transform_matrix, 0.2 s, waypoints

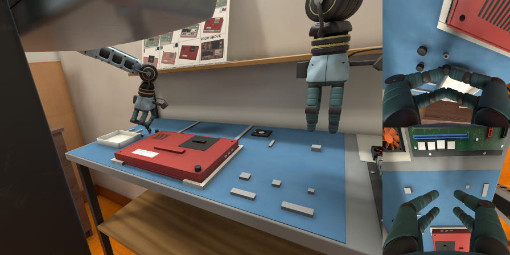R 368 -227 927, 0 0 -100, -100 0 0, 26, tips 19 -21 131, 19 21 131, -19 21 131, -19 -21 131. L 408 387 847, -10 28 -96, -94 -34 0, 5, tips 19 11 108, 19 -11 108, -19 -5 107, -19 5 107. Base. Camera -114 -250 1073, 76 57 -30, 57 -81 -11
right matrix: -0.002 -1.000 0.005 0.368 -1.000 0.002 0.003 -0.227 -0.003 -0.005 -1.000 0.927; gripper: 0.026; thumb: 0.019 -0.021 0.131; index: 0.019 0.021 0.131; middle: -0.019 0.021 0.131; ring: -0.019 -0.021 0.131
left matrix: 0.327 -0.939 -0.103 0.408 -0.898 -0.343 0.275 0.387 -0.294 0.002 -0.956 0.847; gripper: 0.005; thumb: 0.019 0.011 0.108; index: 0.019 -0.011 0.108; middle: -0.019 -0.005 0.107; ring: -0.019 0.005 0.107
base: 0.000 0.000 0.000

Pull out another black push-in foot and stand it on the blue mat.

right matrix: -0.002 -1.000 0.004 0.368 -1.000 0.002 0.003 -0.227 -0.003 -0.004 -1.000 0.927
left matrix: 0.327 -0.939 -0.103 0.409 -0.898 -0.343 0.276 0.383 -0.294 0.002 -0.956 0.836; gripper: 0.000; thumb: 0.019 0.002 0.101; index: 0.019 0.003 0.096; middle: -0.019 0.008 0.095; ring: -0.019 -0.008 0.096
